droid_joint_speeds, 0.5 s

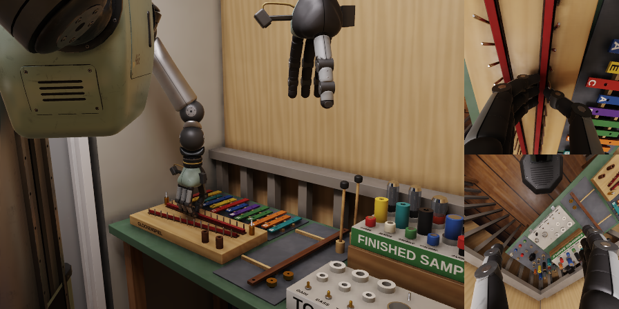R joints 132 18 -105 117 -71 35 99, 410 -33 466, 0 0 -100, 0 100 0, 126, tips 0 -75 145, 23 74 147, 0 74 147, -23 74 147. L joints 63 100 -124 109 -32 -13 -44, 168 551 50, -3 2 -100, 71 70 -1, 5, tips 0 12 144, 23 -11 146, 0 -11 146, -23 -11 146. Torso joints 912. Base. Camera 251 -706 531, 3 97 -24, 100 -4 -3

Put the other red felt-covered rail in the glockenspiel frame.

[0.00, 0.00, 0.00, 0.00, 0.00, 0.00, 0.00, 0.00, 0.000, 0.000, 0.000, 0.000, 0.000, 0.000, 0.000, 0.000, 0.000, 0.000, 0.000, 0.000, 0.00, -0.01, 0.00, 0.01, 0.01, -0.03, 0.02, 1.00, 0.000, 0.000, 0.000, 0.000, 0.003, -0.002, 0.000, 0.000, 0.000, 0.000, 0.000, 0.000, 0.000, 0.000, 0.000, 0.000]
